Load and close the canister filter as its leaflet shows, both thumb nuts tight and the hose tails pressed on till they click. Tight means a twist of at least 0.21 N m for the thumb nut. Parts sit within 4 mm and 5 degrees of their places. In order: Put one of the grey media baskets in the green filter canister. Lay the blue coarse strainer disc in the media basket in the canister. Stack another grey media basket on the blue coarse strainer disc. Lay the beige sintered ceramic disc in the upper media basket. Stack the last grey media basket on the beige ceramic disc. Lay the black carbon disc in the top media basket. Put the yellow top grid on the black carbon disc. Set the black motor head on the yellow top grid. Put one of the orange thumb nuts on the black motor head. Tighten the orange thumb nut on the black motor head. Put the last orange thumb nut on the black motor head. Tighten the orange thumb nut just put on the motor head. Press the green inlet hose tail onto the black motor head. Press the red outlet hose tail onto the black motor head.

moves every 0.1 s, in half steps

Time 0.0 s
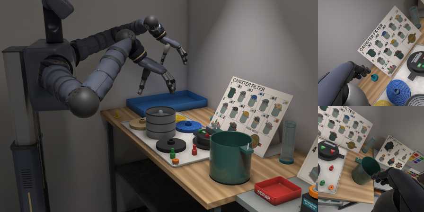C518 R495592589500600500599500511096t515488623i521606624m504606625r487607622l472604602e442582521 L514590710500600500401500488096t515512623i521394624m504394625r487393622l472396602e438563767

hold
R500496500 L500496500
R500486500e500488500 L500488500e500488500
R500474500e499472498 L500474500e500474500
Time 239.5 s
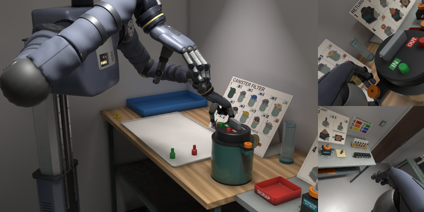C518 R512552467500600500595500470096t515488623i521606624m504606625r487607622l472604602e436542425 L560634613500600500400500492032t516477624i523429625m507429626r490459565l478461558e483588675

L502498499502414499500e512576419
L502500499502416499500t499496500i500503500m500505500l501500501
L500500500501422502500t499495500i500510500m500506500l500500501
L499500498501432502500t500495500m500506500
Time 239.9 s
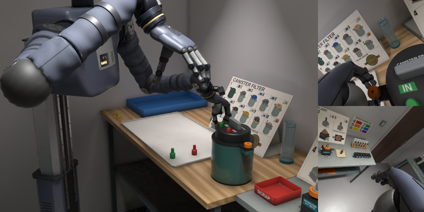C518 R512552467500600500595500470096t515488623i521606624m504606625r487607622l472604602e436542425 L560633612500600499422500437024t514474625i524435625m507434626r490459566l479461559e486603657

L500500497503452500500t501500500i500505500m500506500
L502500499502472499500t501495499i500501499m500502499
L500500500500486500500t502489497i499503498m499504497r500500498l500500498
L498500501500498500500t502483495i499506498m499506497r500500497l501500497
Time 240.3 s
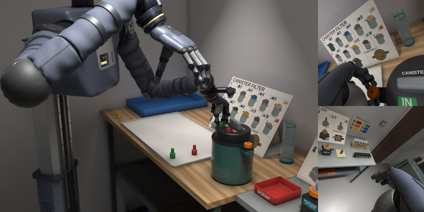C518 R512552467500600500595500470096t515488623i521606624m504606625r487607622l472604602e436542425 L560634612500600500436500423021t514472624i524436625m506436625r490459565l479461558e488606649

L500500500500508500500t502488497i499505499m500505498
L501498502500518500500r500500497l501499497e500488526
L500498503500538500500r500500497
L501500502500560500500t501488497i499506498l500500498
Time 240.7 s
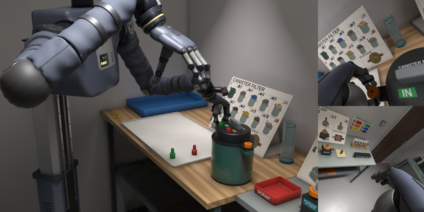C518 R512552466500600500595500470096t515488623i521606624m504606625r487607622l472604602e436543426 L560634612500600500421500439021t516472624i524436625m506437625r490459561l479460555e487604654

L501500502500578500500t500486496m500505498r500500497l500500498
L501498502500586500500t500484496i499507498m500506498l500500498
L500498500500590500500t500483495r499499497l500499498e489418593
L500500500500590500500l500499498
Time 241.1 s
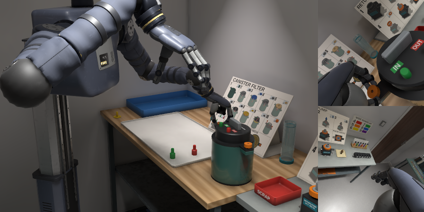C518 R512552467500600500595500470096t515488623i521606624m504606625r487607622l472604602e436542425 L560634612500600501400500499020t516471624i524436625m507437625r490459558l479459552e484591672

L501500502498582501500t499484495
L501498502498570501500i499508497r500499499l500499499
L501498502499552498500
L501498502499534498500t499488497i499506498m500505498
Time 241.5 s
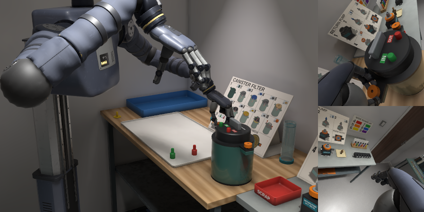C518 R512552467500600500595500470096t515488623i521606624m504606625r487607622l472604602e436542425 L560634612501600501410500543020t516471624i524436625m507437625r490458557l478458551e485576683

L501498502498520501500t500496499i499502500m500502499
Lt500501500i500499500m500499500r500501500l500501500
L500498500500502500500t500502500i500498500m500498500
Lt500503500i500497500m500497500
Lt500504500i500496500m500496500
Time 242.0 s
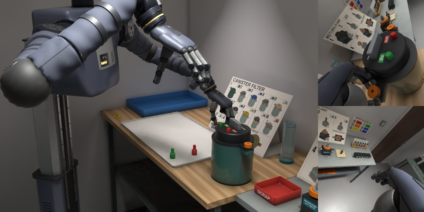C518 R512552467500600500595500470096t515488623i521606624m504606625r487607622l472604602e436542425 L560633612500600500413500549025t516474624i524433625m507434625r490459557l478459551e486573684

Lt500503500m500496500r500500501l501500501
L500500500500498500500t499501500i500498500m500497500r500500503l501502502
L500500500500488500500r500501504l501501505
L500502500500474500500t499500500i500499500r500501507l500501504
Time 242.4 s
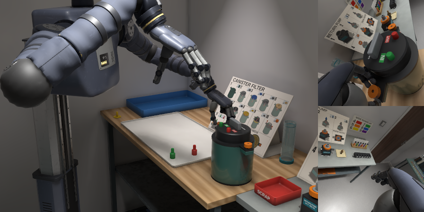C518 R512552467500600500595500470096t515488623i521606624m504606625r487607622l472604602e436542426 L560633612500600500411500546031t515477624i524430625m507430625r490460560l479461554e486574684

L499502498500450500500r500500505
L497500500500430500500l500500502
L499498498500420500500r500500502
L500500500500416500500l500500502
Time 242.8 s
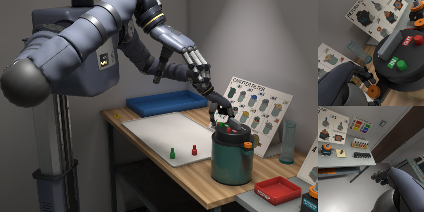C518 R512552467500600500595500470096t515488623i521606624m504606625r487607622l472604602e436542426 L560633612500600500400500500032t515477624i524429625m507430625r490460565l478461557e483588675

L502500499502414499500r500500501
L502500499502414499500t500496500i500504500m500504500l501500502
L499500498501422502500t500490500i500510500m500505500e523552416
L499500498501434502500t500496500i500507500m500505500
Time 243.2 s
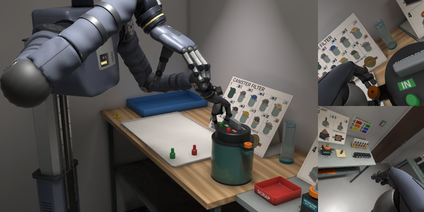C518 R512552466500600500595500470096t515488623i521606624m504606625r487607622l472604602e436542426 L560633612500600499418500442025t515473624i524434625m507433625r490460566l479461560e486602657

L500500500502452499500t500501500i500505500m500505500
L500500500502470499500t501499500i499502500m500503500
L500500500501486502500t502491498i499504499m499502499r500500499l500500499
L500500500501498502500t503483496i499506498m499504498r500500497l500500497
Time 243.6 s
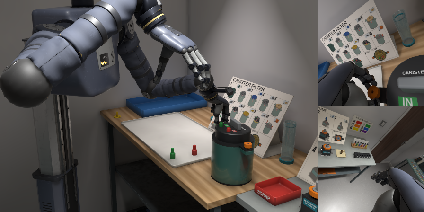C518 R512552467500600500595500470096t515488623i521606624m504606625r487607622l472604602e436542425 L560633612500600500436500423022t514474625i524436626m506436626r490460566l479461559e489606649

L500500500500508500500t503480494i499509497m499507497
L500500500500518500500r500500497l501500497
L501500502500540500500i498510497m500507497r500500497
L501500502500560500500r500500497l501499498e484464571
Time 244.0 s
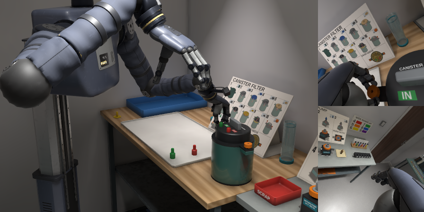C518 R512552466500600500595500470096t515488623i521606624m504606625r487607622l472604602e436542426 L560633612500600500424500435020t514471624i524437626m506437625r490460562l479461556e487604654

L501500502500576500500t502482495r500500497l500500498
L501500502500586500500
L501500502498590501500t501482495r500499497l500500498
L500500500498590501500
